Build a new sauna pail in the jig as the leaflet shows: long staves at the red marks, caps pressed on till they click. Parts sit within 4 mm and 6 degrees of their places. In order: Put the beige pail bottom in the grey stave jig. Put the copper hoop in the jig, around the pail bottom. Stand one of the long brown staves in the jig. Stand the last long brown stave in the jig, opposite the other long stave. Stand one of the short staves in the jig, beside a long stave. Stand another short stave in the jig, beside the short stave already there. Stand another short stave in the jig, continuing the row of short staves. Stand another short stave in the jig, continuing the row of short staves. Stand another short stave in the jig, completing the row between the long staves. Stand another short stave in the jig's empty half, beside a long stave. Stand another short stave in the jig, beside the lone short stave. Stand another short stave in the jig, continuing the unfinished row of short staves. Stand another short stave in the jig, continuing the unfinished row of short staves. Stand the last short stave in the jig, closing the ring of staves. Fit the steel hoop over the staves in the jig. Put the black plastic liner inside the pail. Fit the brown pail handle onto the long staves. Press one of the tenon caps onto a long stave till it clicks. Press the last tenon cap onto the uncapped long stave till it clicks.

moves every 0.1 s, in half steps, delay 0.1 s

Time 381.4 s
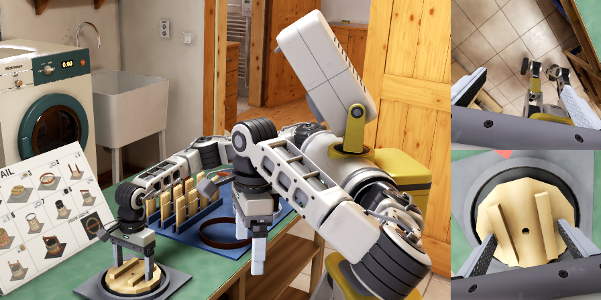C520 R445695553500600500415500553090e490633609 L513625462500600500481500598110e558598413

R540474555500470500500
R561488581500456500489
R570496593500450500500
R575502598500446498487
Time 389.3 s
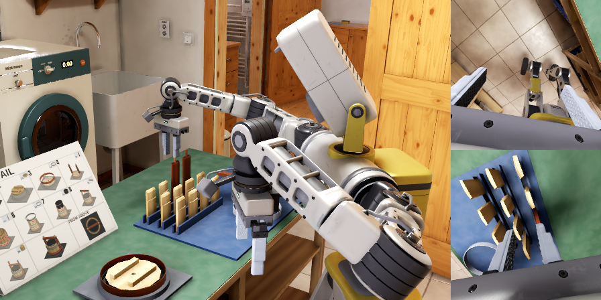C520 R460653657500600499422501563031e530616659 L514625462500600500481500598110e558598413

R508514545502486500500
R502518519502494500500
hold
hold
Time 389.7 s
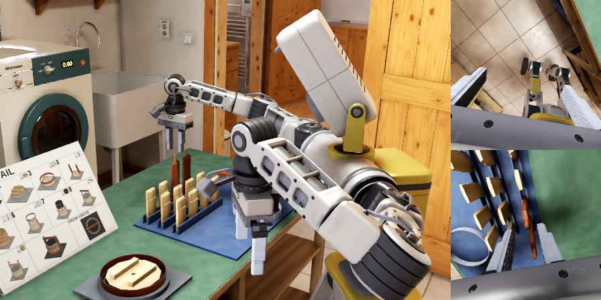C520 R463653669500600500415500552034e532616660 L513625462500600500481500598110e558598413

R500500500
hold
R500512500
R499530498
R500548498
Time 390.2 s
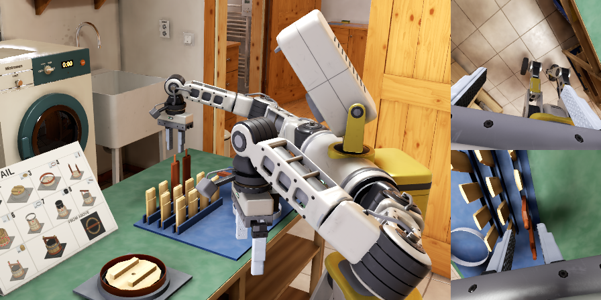C520 R463654669500600500415500552034e532616660 L513625462500600500481500598110e558598413

R500560500
R500562500
R500554500500498500500
R500536500
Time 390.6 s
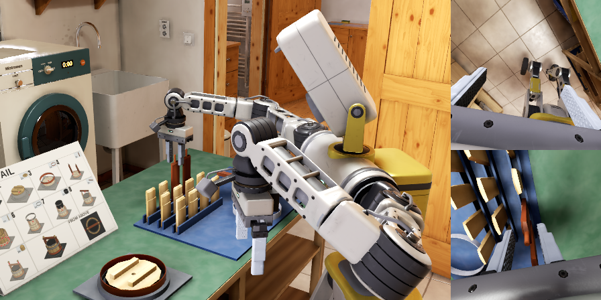C520 R462664669500600500415500552034e534617660 L514625462500600500481500598110e558598413

R500516500500500500500
R500502498500500500466
hold
hold
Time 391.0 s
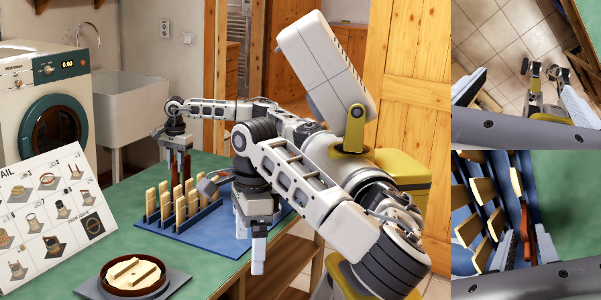C520 R463670669500600500414500551013e534618660 L513625462500600500481500598110e558598413

hold
R500488502
R500466502
R498434500
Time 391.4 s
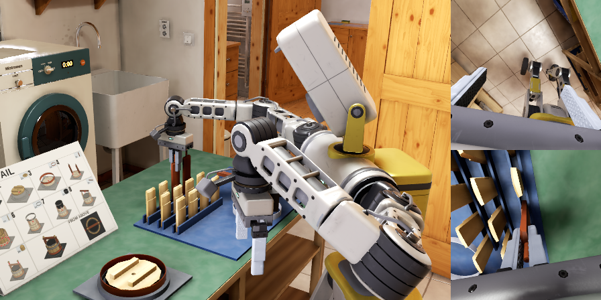C520 R463670669500600500414500551009e534618660 L513625462500600500481500598110e558598413

R498404500
R499384498
R500376498e467472484
R498392489500504498500e469462482
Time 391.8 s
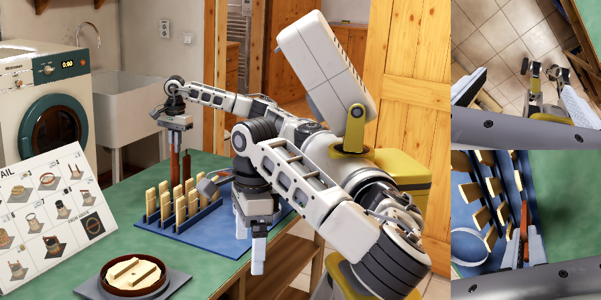C520 R462654669500600500414500551009e531616659 L513625462500600500481500598110e558598413

R494420476500508500500e477454486
R492442467500510500500e488454489
R493450461500512500500e490454489
R487470433500524500500e490466489
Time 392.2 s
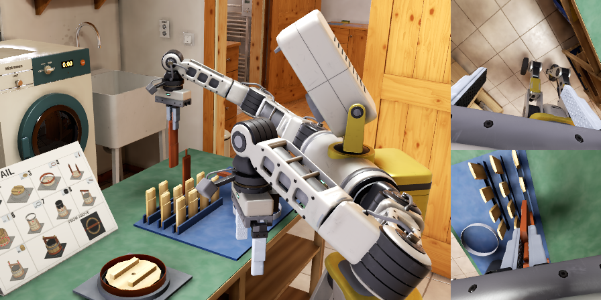C520 R461632664500600500417500556009e526607656 L513625462500600500481500598110e558598413

R478494396500536500500
R473516376500540500500
R472528372498542500500
R472530372498542500500
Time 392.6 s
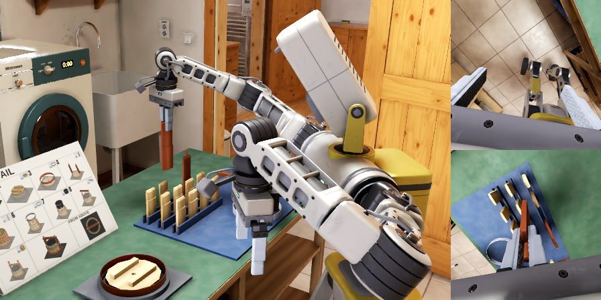C520 R457629644500600501432500573009e523602653 L513625462500600500481500598110e558598413

R472530372498542500500
R472530370498542500500e454486460
R472530372498542501500e450484453
R472528372500544502500e449488446
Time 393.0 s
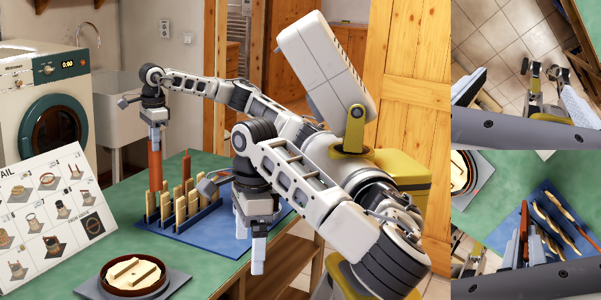C520 R451636617501600500458500591009e513600646 L513625462500600500481500598110e558598413

R473530372500544500500e444488435
R472530372498542500500
R471530374498542501500
R472530372500542502500
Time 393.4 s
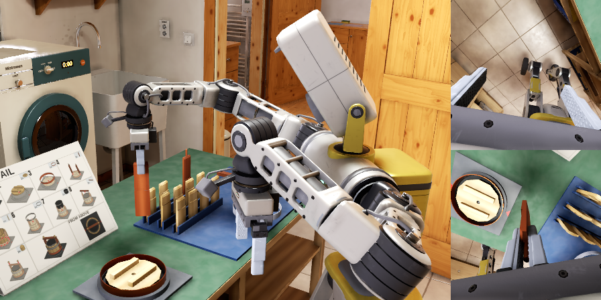C520 R445642589501600500489500599009e501597632 L513625462500600500481500598110e558598413

R473530372500542502500
R473530372500542502500
R471528374498542501500
R471528376498542501500
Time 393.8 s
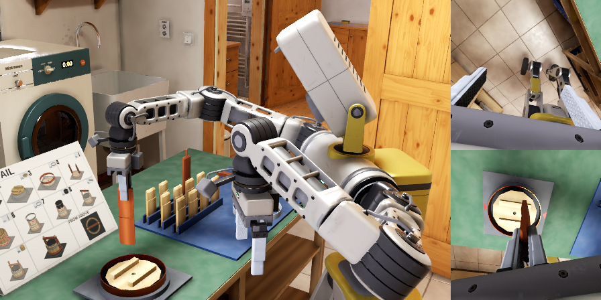C520 R440648565500600500517500599009e491598611 L513625462500600500481500598110e558598413

R473528382500540500500
R480522407500532500500
R485514435500522502500
R490508467500512502500
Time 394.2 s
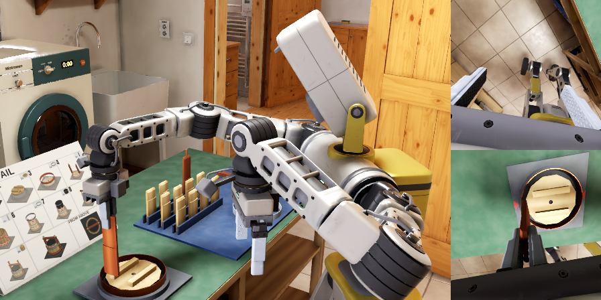C520 R434654536501600499547500588009e487602585 L513625462500600500481500598110e558598413

R497502489
hold
hold
hold
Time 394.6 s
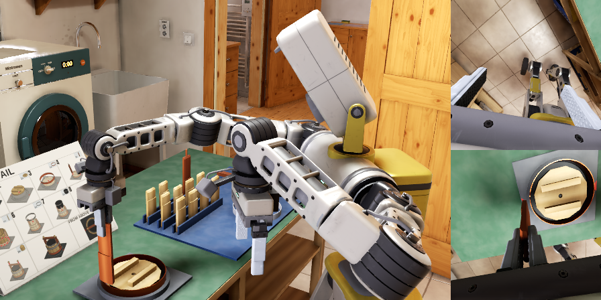C520 R433655532500600499552501586009e488603580 L513625462500600500481500598110e558598413

R500500500
R502502507
R507506520500502500500
R512510528
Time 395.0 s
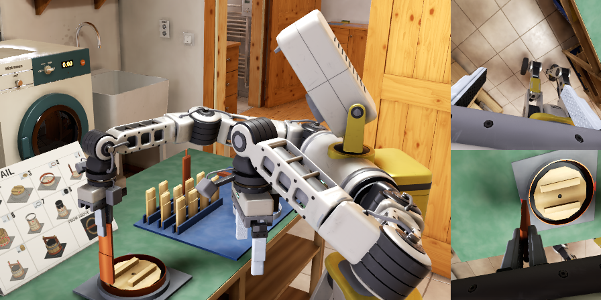C520 R433656533500600499552501586009e487603580 L513625462500600500481500598110e558598413

R513514522
R509518513
R503524505
R500526500
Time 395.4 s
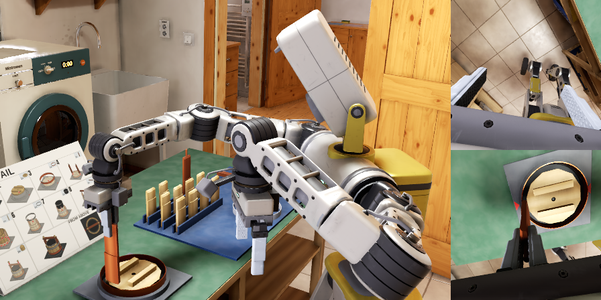C520 R436659537500600499552501585009e487603588 L514625462500600500481500598110e558598413

R499518498
R499512496
R499516498
R500524500
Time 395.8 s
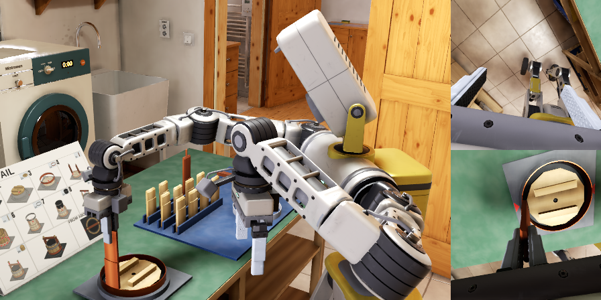C520 R435663537500600499552501585009e486606588 L514625462500600500481500598110e558598413

R500528500
R500526500
R500520500
R500512500
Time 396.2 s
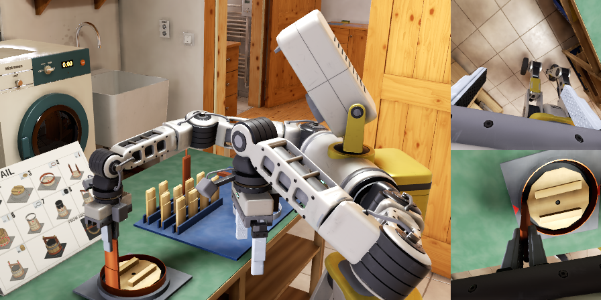C520 R435669537500600499552501585009e486608588 L513625462500600500481500598110e558598413

hold
hold
R500500500500500500517
hold
hold
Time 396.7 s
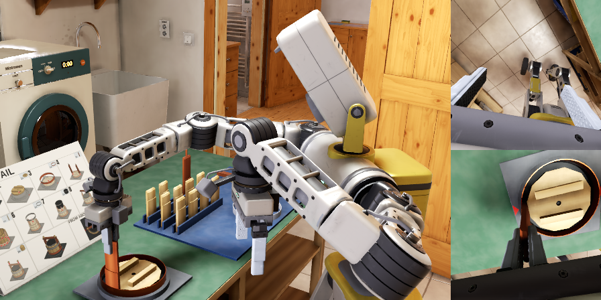C520 R435670537500600499552501585009e486609588 L513625462500600500481500598110e558598413

hold
hold
R500482500
R500458500
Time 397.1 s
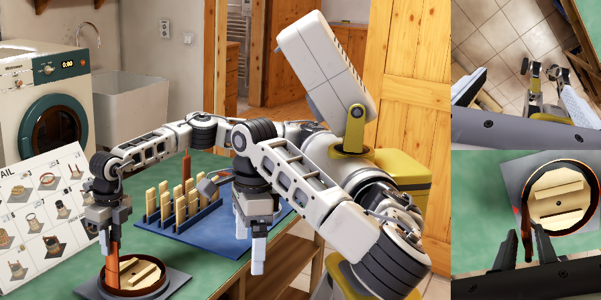C520 R435670537500600499552501585026e486609588 L513625462500600500481500598110e558598413

R501424504
R503402513502504500500
R511416550500516500500e511448548
R523452592500528500503
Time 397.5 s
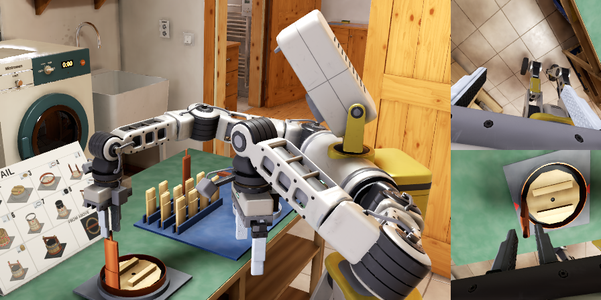C520 R436655538500600500553501585026e487602589 L513625462500600500481500598110e558598413

R530484623500536500500
R532500631500540500500
R532504631500542498500
R532506631500540498500
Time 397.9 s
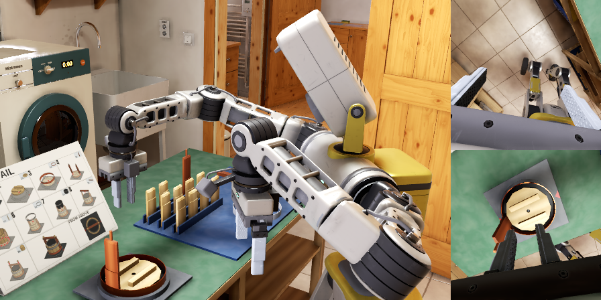C520 R441649561499600499572502569029e492596613 L513625462500600500481500598110e558598413

R532508631500540498500
R532506631500540498500
R532506631500540498500
R532506629500540498503e568516576
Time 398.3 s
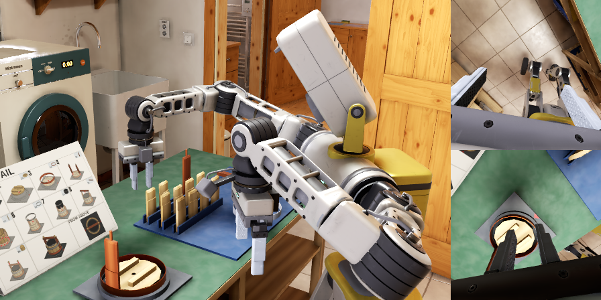C520 R447649586499600499588501547029e504598636 L513625462500600500481500598110e558598413

R532504629500540498500e568516566
R532504629502540499500
R532504629502540500500
R530504629500540500500
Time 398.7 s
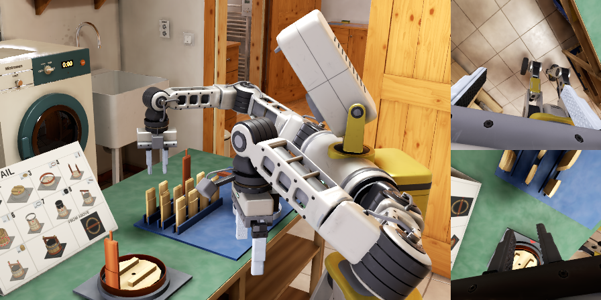C520 R455651618500600500599500515032e519603651 L514625462500600500481500598110e558598413

R530504629500540500500
R530506629500540498500
R532504629502540499500
R530504629502538499503
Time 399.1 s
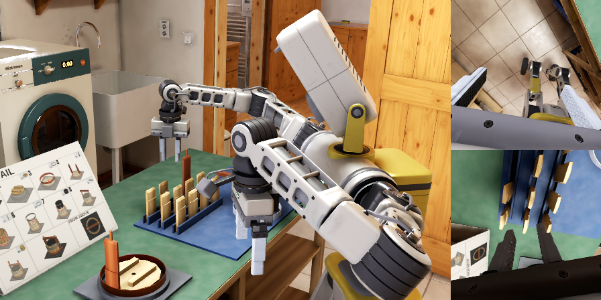C520 R461651642499600499599501488032e532610659 L513625462500600500481500598110e558598413

R529504626502538500500
R528504620500538500500
R523502598500530500500
R516502568502520499500
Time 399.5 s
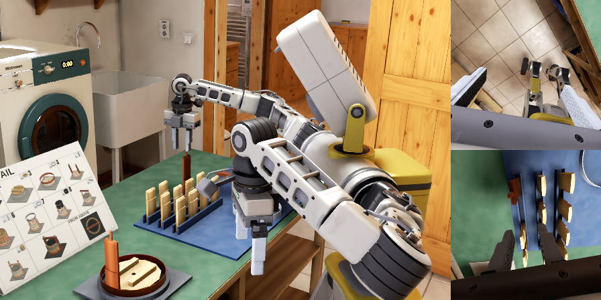C520 R468652670500600500592500460035e538613662 L513625462500600500481500598110e558598413

R508500537502510499500
R501500513502504500500
hold
hold
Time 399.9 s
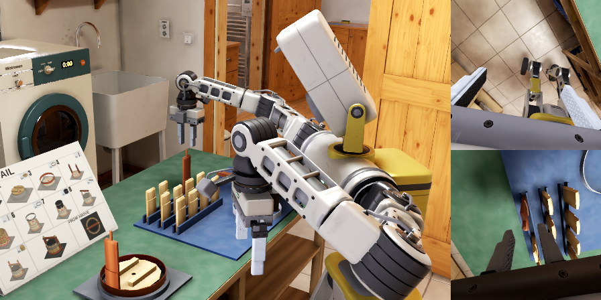C520 R471653683500600499586499448035e538614662 L513625462500600500481500598110e558598413

R498518500
R498540500
R498556500
R498564500
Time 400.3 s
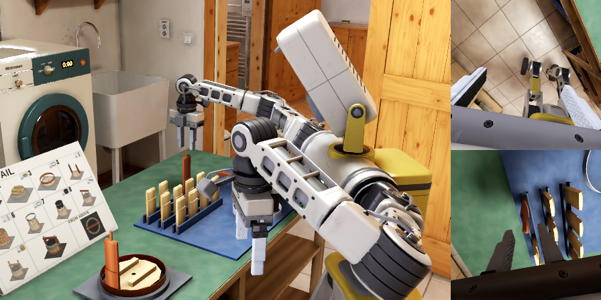C520 R471657683500600500585500448035e539614662 L513625462500600500481500598110e558598413

R500560500
R500546500
R500526500
R500508500500500500465
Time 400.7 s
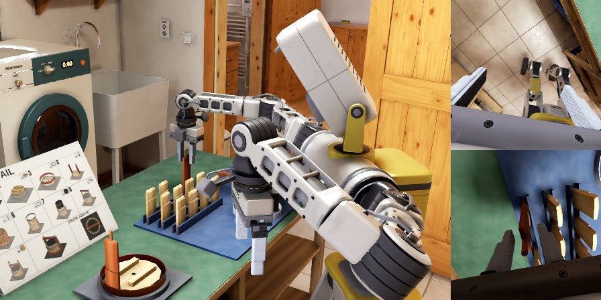C520 R471669683500600500585500448035e540616662 L513625462500600500481500598110e558598413

hold
hold
hold
R498494500
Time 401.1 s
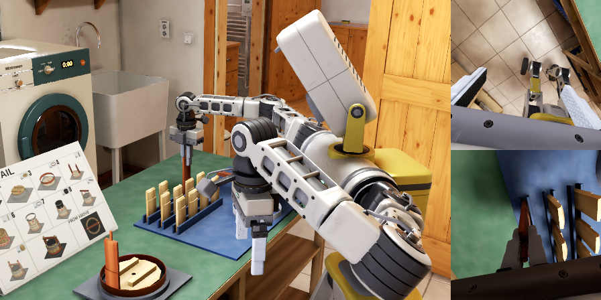C520 R471670683500600500585500448009e540616662 L513625462500600500481500598110e558598413

R498476500
R499452498
R499418494501498502500
R497392485502492500500
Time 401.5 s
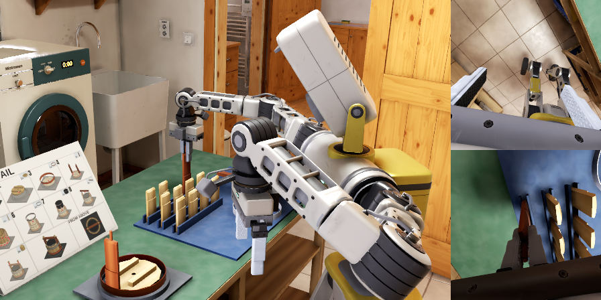C520 R471665683500600500585500448009e539615662 L513625462500600500481500598110e558598413

R496390458500482500500
R491400428500472498500e482474491
R489422401500460498500e484472490
R485442383498452500500
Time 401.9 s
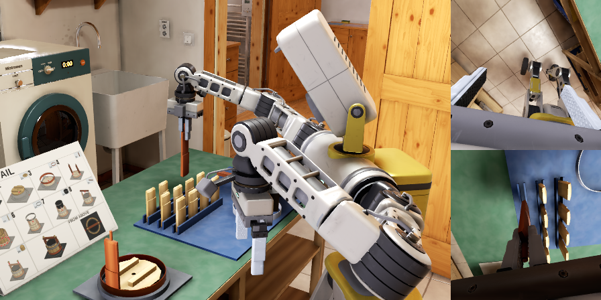C520 R470645676499600500590501456009e537612661 L513625462500600500481500598110e558598413

R485456375498448500500
R484464371499446498500 L500498500
R485476367500446498500
R486490365498444500500
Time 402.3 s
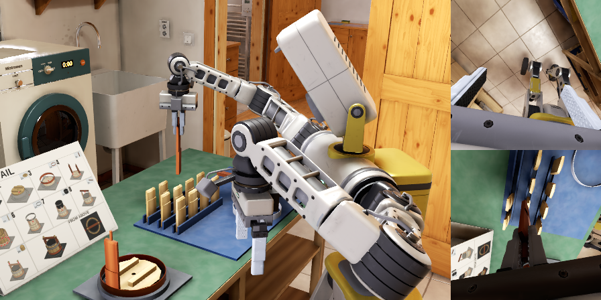C520 R466632648500600501600500496009e531606659 L514625462500600500481500598110e558598413

R484506364498444500500e461472474
R483522366499446498500e453470466
R484538371499448498500
R485552375498448500500
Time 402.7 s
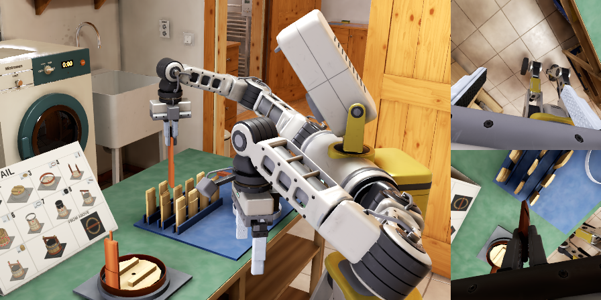C520 R463632619500600501593499536009e522600653 L514625462500600500481500598110e558598413

R486560379498450500500
R486566379498452500500
R485568383498452500500
R487564392498454500500e445500439
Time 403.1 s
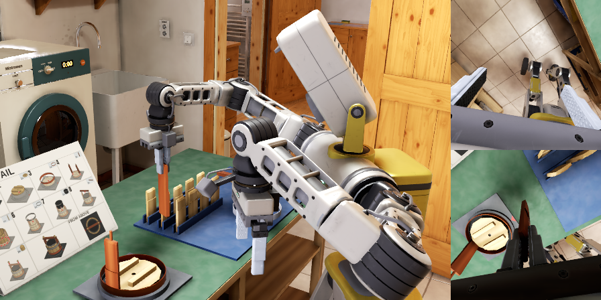C520 R460644593501600502574498568009e510598643 L514625462500600500481500598110e558598413

R490550415498466500500
R492534440498478501500
R495518470498488501500
R498506491
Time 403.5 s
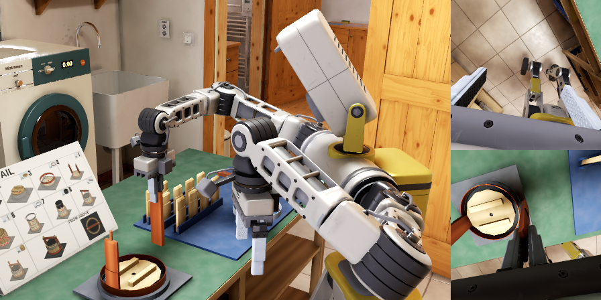C520 R458655574501600501554499584009e500599632 L514625462500600500481500598110e559598413

R500502498
hold
R499502498
R491504486
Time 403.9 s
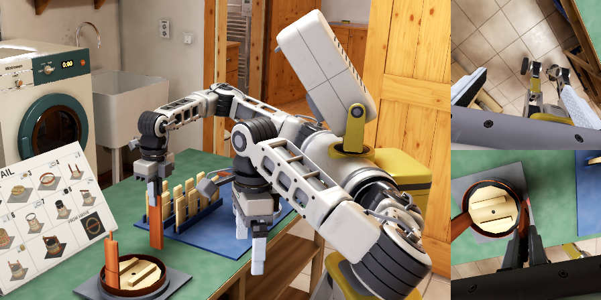C520 R458655573500600501552499586009e500599631 L514625462500600500481500598110e559598413

R483508475
R485514476
R491518486
R497524495
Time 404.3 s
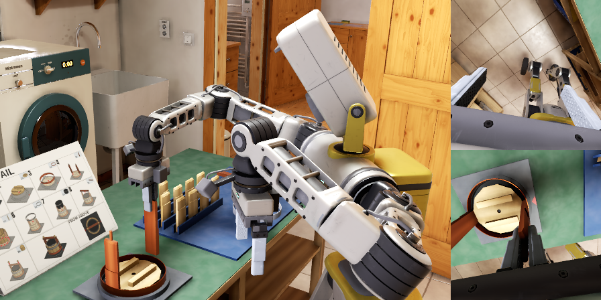C520 R455658568500600501552499586009e497600627 L513625462500600500481500598110e559598413

R500526500
R501520502
R501512502
R501514502
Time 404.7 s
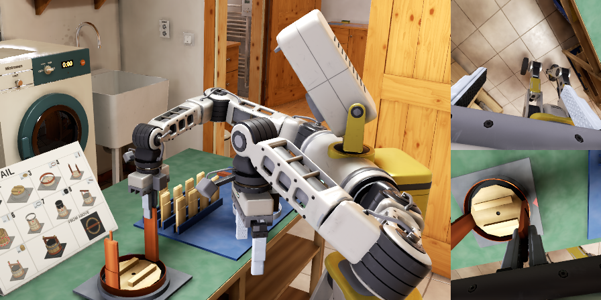C520 R455662568500600501552499585009e496602627 L513625462500600500481500598110e559598413

R500520500
R500526500
R500528500
R500522500
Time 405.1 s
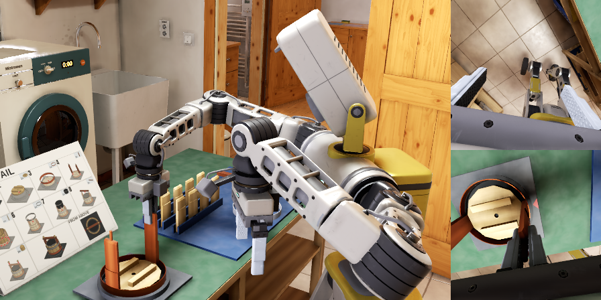C520 R455666569500600501552499585009e496603627 L514625462500600500481500598110e559598413

R500514500
R500508498
hold
hold
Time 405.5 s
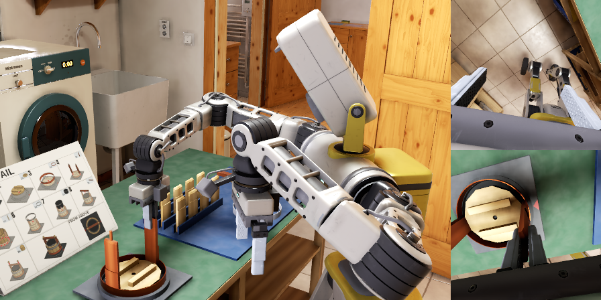C520 R455670568500600501552499585009e496605627 L514625462500600500481500598110e559598413

hold
R500502500498500500517
hold
hold
hold
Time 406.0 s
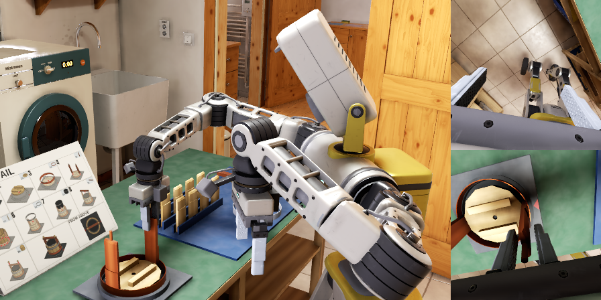C520 R455670568500600500552499585026e496605627 L514625462500600500481500598110e559598413

R500488500
R500470500
R500444502502502500500
R499416504
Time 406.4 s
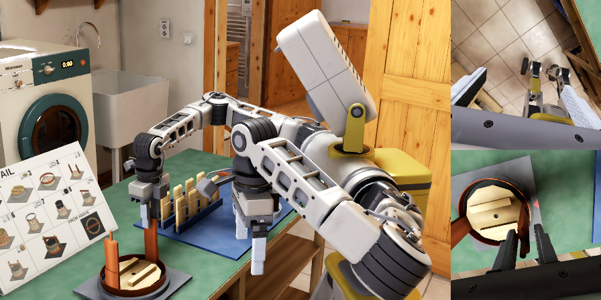C520 R455668568500600500552500585026e496604627 L513625462500600500481500598110e559598413

R496414526500516500500
R490442566500542500500e530476536
R486476600500562500503
R484504616500570500500
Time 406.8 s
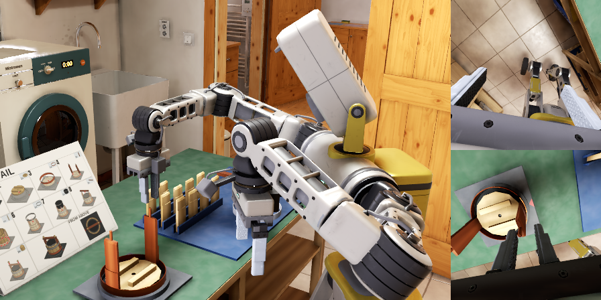C520 R454651575500600501564499577026e500598630 L514625462500600500481500598110e559598413

R485518620500574500500
R485522620500576500500
R483520619500576500503
R483520619500574500500
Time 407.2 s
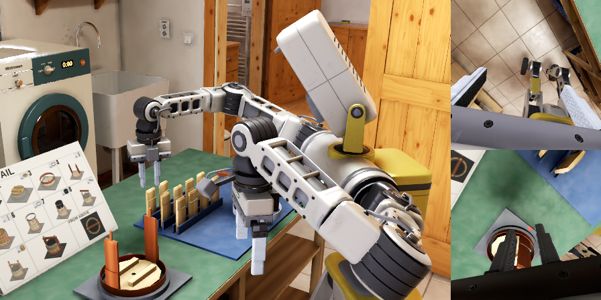C520 R451654601500600500595500531029e509602643 L514625462500600500481500598110e558598413

R483522619500574500500e528512527
R483522619502574500500e524508520
R486532608502566500500
R489550586502554500500
